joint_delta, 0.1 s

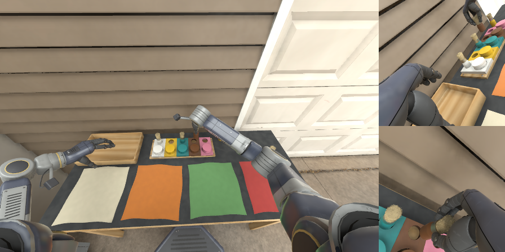R joints 15 58 -66 77 21 -82 57, 606 -60 130, 0 0 -100, 99 -13 0, 19, tips 14 29 124, 24 62 125, 6 63 125, -10 43 56, -22 42 51. L joints 96 43 -66 88 96 -77 -66, 442 387 152, 32 -27 -91, -69 58 -42, 96, tips 15 12 123, 21 -106 124, 4 -106 125, -13 -107 122, -28 -104 102. Torso joints 610. Base. Camera 114 -1 673, 70 -3 -72, -4 -100 0

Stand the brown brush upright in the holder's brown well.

R497493481484502541497485t501512497i499493498m500495498r500500500l500500500 B500500500
